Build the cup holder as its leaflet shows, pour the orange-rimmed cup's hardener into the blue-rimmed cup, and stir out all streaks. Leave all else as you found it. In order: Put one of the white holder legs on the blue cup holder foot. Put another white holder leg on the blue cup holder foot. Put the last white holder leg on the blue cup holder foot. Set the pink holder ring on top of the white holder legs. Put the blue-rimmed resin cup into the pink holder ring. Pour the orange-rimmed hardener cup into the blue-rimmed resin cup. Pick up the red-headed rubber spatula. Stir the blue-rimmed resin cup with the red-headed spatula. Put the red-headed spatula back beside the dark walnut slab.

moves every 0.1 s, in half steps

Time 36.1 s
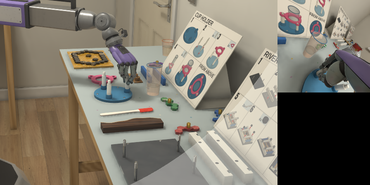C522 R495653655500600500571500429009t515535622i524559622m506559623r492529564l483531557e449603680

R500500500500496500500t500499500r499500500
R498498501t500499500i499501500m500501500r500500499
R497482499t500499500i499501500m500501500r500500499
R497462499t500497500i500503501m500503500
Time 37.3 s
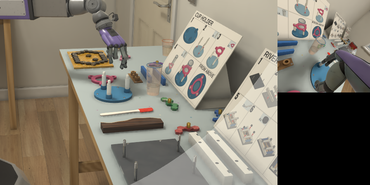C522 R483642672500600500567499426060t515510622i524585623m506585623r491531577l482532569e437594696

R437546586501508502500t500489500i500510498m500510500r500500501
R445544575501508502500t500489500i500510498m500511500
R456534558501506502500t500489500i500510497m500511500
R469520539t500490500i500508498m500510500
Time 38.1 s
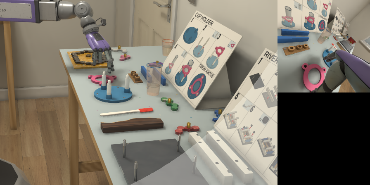C522 R470651690500600500563500422093t515490622i524603619m506605623r491531578l482532570e424602712

hold
hold
R500516500
R500534500
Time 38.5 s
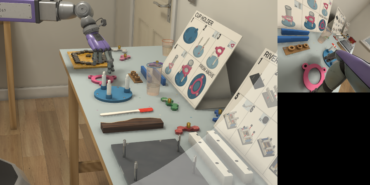C522 R470651690500600500563500422093t515490622i524603619m506605623r491531578l482532570e425602712

R498544501
R497542499500502500500
R497538499
R499532498
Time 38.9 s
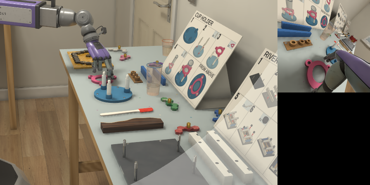C522 R470660690500600500562500422093t515490622i524603619m506605623r491531578l482532570e425609713

R499518498
R499506498
hold
hold
Rt500504500i500497501m500496500
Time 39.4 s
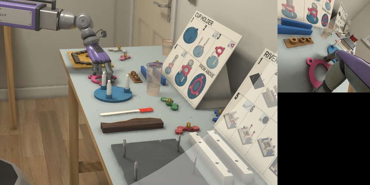C522 R470663690500600500562500422093t515490622i524603619m506605623r491531578l482532570e425611712

Rt500507500i500494502m500493500
Rt500510500i500491503m500490500
Rt500503500i500499500m500499500r500500499
Rt500508501i499497501m500497500r500499497l501500498
Rt500514501i499494501m500494500r500499496l502499496
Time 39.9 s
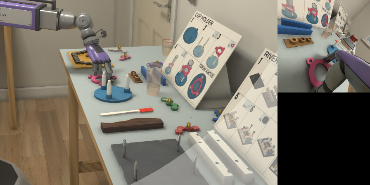C522 R470663690500600500562500422086t515497622i524598621m506599623r491531577l482532569e425611712

R498490501t500515501m500492500r500499496
R498474501t500515501i500492502m500492501r500499496l502499496
R501456497r500499496l501499496
R503440494500504500500t500518500i500489502m500489500r500499496l501499496
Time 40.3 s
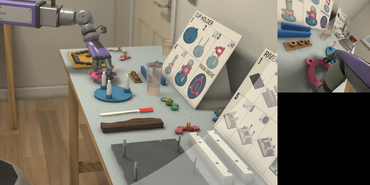C522 R470658690500600500562500421084t515498622i524597621m506598623r492530572l483531563e425608713

R513432482498508501500r500499496l501500496
R528424463500514500500t501519500i499490502r500499496l501500497
R537426442500518500500i499491502m500491500r500499496l501500497
R536436424500520500500r500499496l500500498
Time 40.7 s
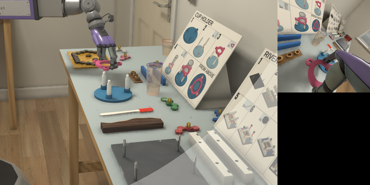C522 R475645683499600500555501417084t515497622i524596621m506597623r492529568l484530559e431596708

R532452412497520499500
R524470401499520498500r500500497l500501499
R518488397499520498500
R513502402499520498500
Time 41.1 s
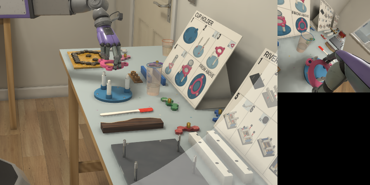C522 R481639662500600500542500409084t515497622i524596622m506597623r492528565l483531557e441591695

R510508417497518499500i499492502r500501497
R509510441498512501500
R505506463498508501500
R500502484
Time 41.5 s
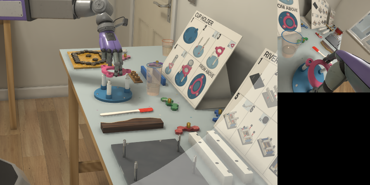C522 R483641652499600500535500406084t515497622i524596621m506597623r492529564l483531557e446592685

hold
R498498501499500498500
hold
hold
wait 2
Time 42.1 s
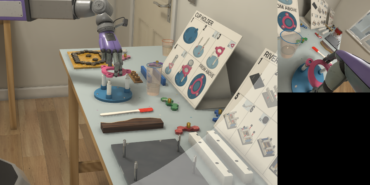C522 R483641652500600499534499406084t515497622i524596621m506597623r492529564l483531557e446593685

hold
R498498501
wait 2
R497508499502500495500
R495516498504502491500
R495520498502502492500t502520500
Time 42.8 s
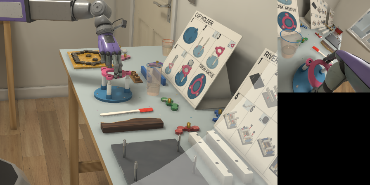C522 R482643652503600500534500406084t515497622i524596621m506597623r492529564l483531557e444594684

R497520499
R497522499
R497520499
R499510498
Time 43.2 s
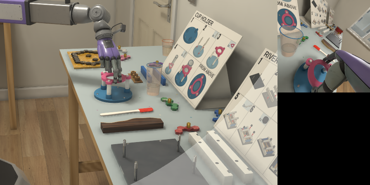C522 R482647651504600501533499406084t516497622i524596621m506597623r492529564l483531557e443598684

hold
hold
R498500501500498500500t500510501i500496501m500495500r500500499
Rt499500500i501500500m500501500r500500499l499500500
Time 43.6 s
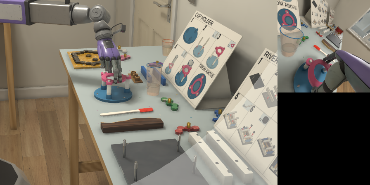C522 R482647651504600501534499406084t516497622i524596621m506597623r492529564l483531557e443598684

R497500499500498500500t500499500i500501500r499500500l500500499
R499498498500498500500r499500500l501500500
R499482498t500499500m500501500r500500501l501500500
R500464500500498500500t500499500i500501500r501500500
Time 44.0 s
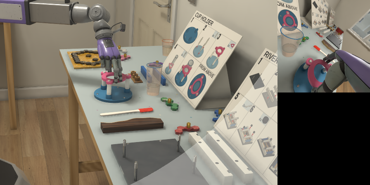C522 R482645651504600501535499406088t516495622i524598621m506599623r492529565l483531556e443598684

R508452502500496500500t500495500i500505498m500505500r500500501l500500501
R522452504500490500500m500505500r500500503l500500506
R554452507499482503500r499501509l500500510
R581454511499474503500t499499500l500499508
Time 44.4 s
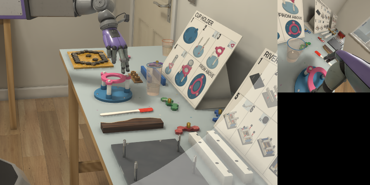C522 R489636652503600501543500410093t516491622i524603619m506603623r492529571l483531563e447590684

R603458515499466503500r499501506l500501507
R614462518499462503500r500501503
R611470520499466503500r500501503l500502504
R600476521498470501500r500501502
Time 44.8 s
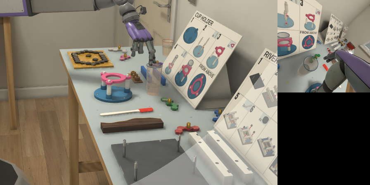C522 R509630656500600501561501421093t515490622i524603619m506604623r492531576l482532568e464583682

R575484517500476500500t500501500l500501502
R551490514500482500500l500500502
R524496507
hold
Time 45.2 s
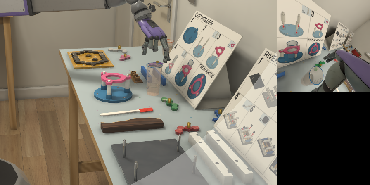C522 R520628659499600500570501429093t515491622i524603619m506604623r491531578l482532570e474581682

R498498501
hold
hold
R497516499499500498500t500503500i500497501m500497500
R498534496t500507500i500494502m500493500
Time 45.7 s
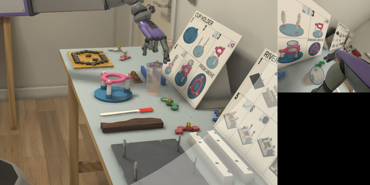C522 R520630659500600500570500429093t515493622i524601620m506602623r491531578l482532570e474582683

R498544496t500510500i500491503m500490500
R499544498t500502500i500499500m500499500
R498540501t500508501i499496501m500497500r500499498l501500499
R498534501t500502500i500498501r499500500l500501500
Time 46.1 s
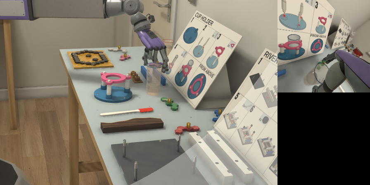C522 R520639658500600500570500429079t515502623i524595622m506596623r491531578l482532570e474590682

R497520499i500499500m500499500r499500500
Rt500507500i500496501m500496500r500500498l501500499
Rt500501500i500498501m501497500r501500500l501500501
R498498501t500503500i500497501r500500499l501500501
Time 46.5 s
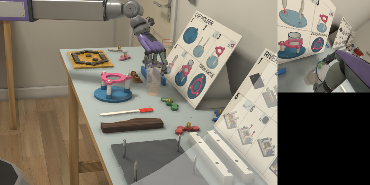C522 R520641658500600500570500429072t515505622i524592622m507592623r491531578l482532570e474592682

Rt500497500i500501500r500500501
Rt500501500i500497501m500497500l500500501
Rt500504500i500493501m500494500
Rt500508500i500490501m500491500
Rt500510500i500490500m500490500r500500499
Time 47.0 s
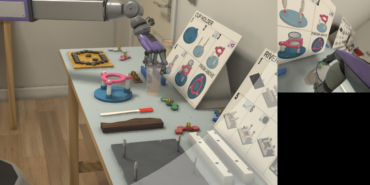C522 R520641658500600500570500429062t515509623i524585623m507586623r491531579l482532570e474593682

Rt500508500i500492500m500489500
Rt500501500i500499500m500495500
Rt500498499i500503500m500499499
Rt500505499i499500500m500497499r500499497l501500498
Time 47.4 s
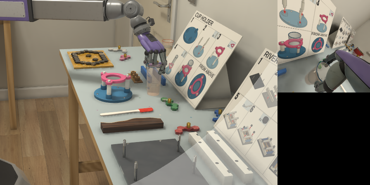C522 R520641658500600500570500429055t515511623i524581623m507580623r491531578l482532570e474593682

Rt500513498i499496499m499494498r500499496l502499496
Ri500494500m499493499r500499496
R497488499t500515497i500492499m500489498r500499496l502499496
R497472499m500488498r500499496l501499496
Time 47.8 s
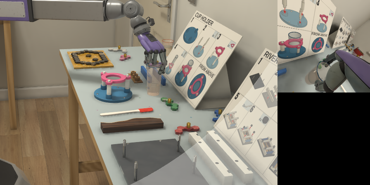C522 R520641658500600500570500429051t515513622i523579623m506579623r492530575l483531566e474592682

R497454499r500499496l501499496
R497440499t500514498r500499496l501500496
R486436499r500499496l501500497
R467434493r500499496l501500497
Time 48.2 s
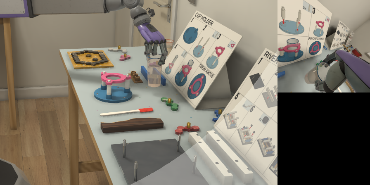C522 R520631658500600500570500429050t515513622i524578623m506578623r492529570l484530561e473583682

R442438488t500515497m500490498r500499496l500500498
R421440483
R406450482500498500500r500500496l500501499
R398460480
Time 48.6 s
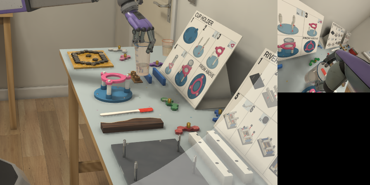C522 R508621656500600500570500429050t516513622i524578623m506579623r492528567l483530558e460574680

R399476481
R402490482
R416500486
R437500488
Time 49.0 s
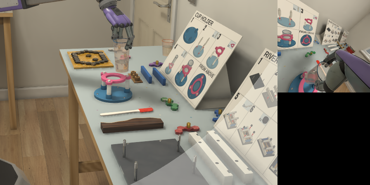C522 R487617652501600500571499430050t516514622i524578623m506579623r492528565l483531557e442573678

R462498493
R482498496
hold
hold
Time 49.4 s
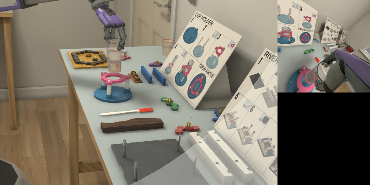C522 R483617651500600500571500430050t516514622i524578623m506579623r492528565l483531557e437573677

R500516504498500505500
R501534506496500509500
R501554506495500507500
R499562503
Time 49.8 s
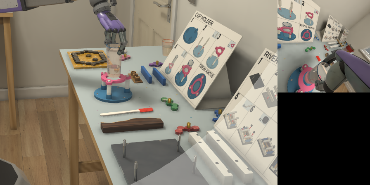C522 R483623652496600498571501429050t516514622i524578623m506579623r492528565l483531557e439578679

R498564501
R497558499
R497544499
R498528501
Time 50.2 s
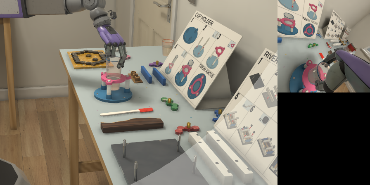C522 R483635652496600497571501430050t516514622i524578623m506579623r492528565l483531557e439588679

R498518501
R498516501
hold
hold
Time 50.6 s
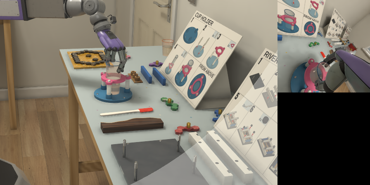C522 R483639652496600497571501429050t515514622i524578623m506579623r492528565l483531557e439591679

hold
Rt499507499i500497500m500495499
R497500499500498500500t499500500i500499500m500499500r500500501
Rt500499500i500501500m500501500r500500501
R498498501500496500500r500500499
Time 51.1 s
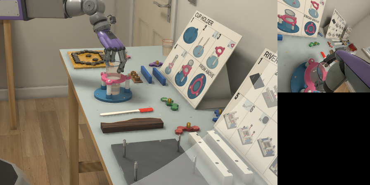C522 R483639652496600497572501430053t515512622i524579623m507580623r492528566l483531557e439591679

R500498500t500499500i500501500m500501500r500500499
R500496500500496500500t500499500i500501500
R497478499t500495500i500505500m500505500r499500500
R498458501502500499500t500492499i500509500m500508500r500500503l500500506
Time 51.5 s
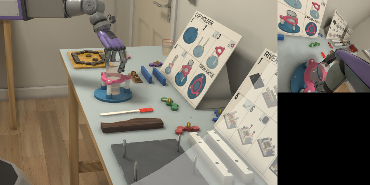C522 R483638652496600497573501432057t515510622i524582623m507582623r492528566l483531557e439590679

R502444508i500509500m500509500r499502509l499500505
R508444519503502496500t500497500l499501509
R524456549505500493500r500502505
R538474579510500490500r500501504l500501506
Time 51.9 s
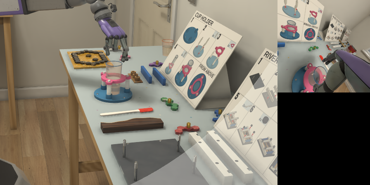C522 R485628656498600499573501431072t515504622i524591623m507591623r491530575l482531566e440581682

R551488604514500488500r500501503l500501504
R555496616515500485500
R557502624515500485500l500501502
R555504625515500485500
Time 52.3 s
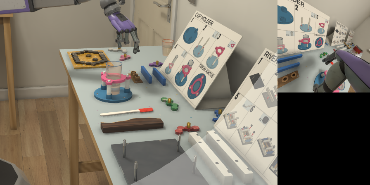C522 R494626675506600507573501431072t515504622i524591623m507591623r491531578l482532569e445581696

R556506626517500484500
R555508625517500484500
R554512626517500484500
R552514626517500484500
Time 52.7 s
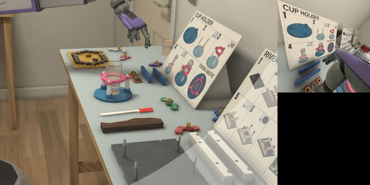C522 R507628704516597518572501431072t515504622i524591623m507591623r491531578l482533570e451584714

R549516626517502484500
R548518624517502484500
R547520625516500483500
R546522628516500483500
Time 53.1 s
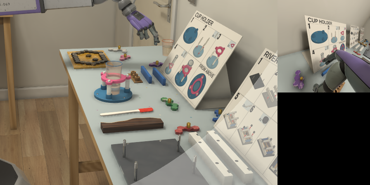C522 R516632726525593527572501430072t515504622i524591623m507591623r491531578l482533570e457590731

R545520626517500484500
R545522626517502484500
R545522626517502484500
R546522623516502483500
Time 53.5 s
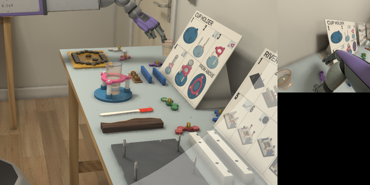C522 R527637755536586537571501430072t515504622i524591623m507591623r491531578l482533570e462597750

R544520615514500484500
R541516605513500486500
R532512581510500490500
R523506556509502491500
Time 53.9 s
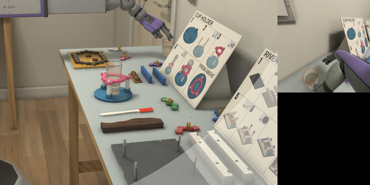C522 R535640777543579544571500429072t515504622i524591623m507591623r491531578l482533570e467603766

R512500527
R502498508
hold
hold
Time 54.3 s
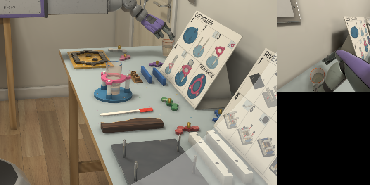C522 R537641781546577545570500429072t515504622i524591623m507591623r491531578l482533570e468604769

hold
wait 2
R499496494
hold
hold
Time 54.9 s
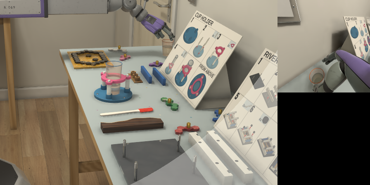C522 R537641780546577545570500429072t515504622i524591623m507591623r491531578l482533570e468604768

hold
R501510502
R506522503
R511532508500498500500
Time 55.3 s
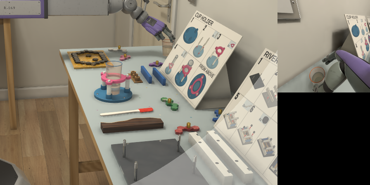C522 R538644781545577545570500429072t515504622i524591623m507591623r491531578l482533570e469606769

R511532508
R509532509
R506530508502500499500
R506526508
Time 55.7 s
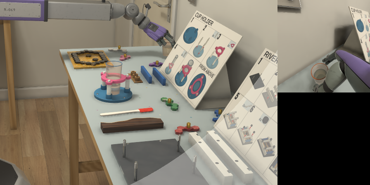C522 R540651783545577545571500429072t515504622i524591623m507591623r491531578l482533570e471612770

R506520506
R502512504
hold
hold
R498498496
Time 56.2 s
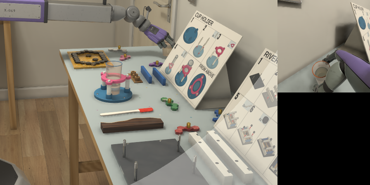C522 R541653784545577546571500429072t515504622i524591623m507591623r491531578l482533570e472615771

hold
hold
Rt500502500i500499500m500499500
Rt500505500i500495501m500495500
Rt500509500i500492501m500492500
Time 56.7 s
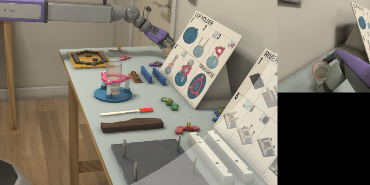C522 R541654784545577546571500429071t515505622i524590623m507591623r491531578l482533570e472615771

Rt500510500i500490500m500490500
Rt500509500i500491500m500489500
Rt500506500i500493500m500489500
Rt500493500i500505500m500494500
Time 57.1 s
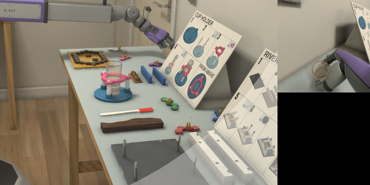C522 R541654784545577546571500429049t515514623i524579623m507577623r491531578l482533570e472615771

Rt500496499i500504499m500499499
Rt500505499i499500500m500498499r500500498l501500500
R497496499t500512498i499494499m500494498r500499496l501499497
Rt501515498i499492500m500492498l501499496
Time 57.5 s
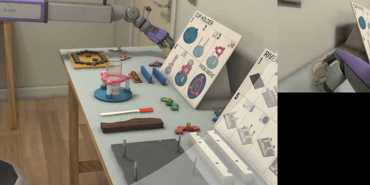C522 R541654784545577546571500429048t515514622i523580623m507575623r491531577l482532569e472615771

Rt501512498m499491498r500499496l502499496
R499492498t501514498i500494500m499487497r500499496l502500496
R499476498r500499496l501500496
R498456496t500515497i500494499r500499496l501499496
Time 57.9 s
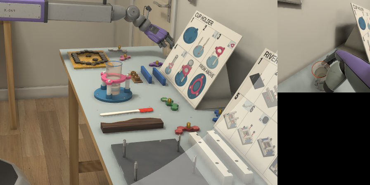C522 R541653784545577546571500429045t516515622i523576623m506573623r492530573l483531564e472614771

R494440494t500516497r500499496l500499496
R491432487500500500500i500496500r500499496l500500496
R472442461496500502500r500499496
R452458432496500505500r500500496l500500498
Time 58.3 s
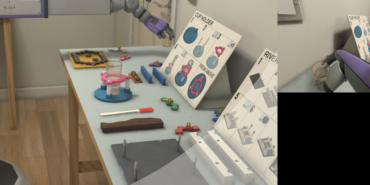C522 R539641781545577545571500429045t516515622i523576623m506573623r492528568l483531558e470604769

R438472410496500505500
R433478404496500505500r500500497
R431480401496500505500
R429482402496500505500
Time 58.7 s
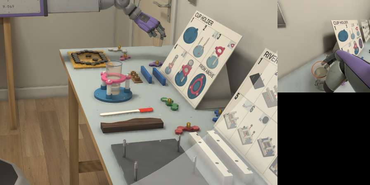C522 R528637765543580543571500429045t516515622i523576623m506573623r492528565l483531557e459599754

R429482402496500505500r500501497
R430482399496500505500
R430484399496500505500
R429484402496500505500
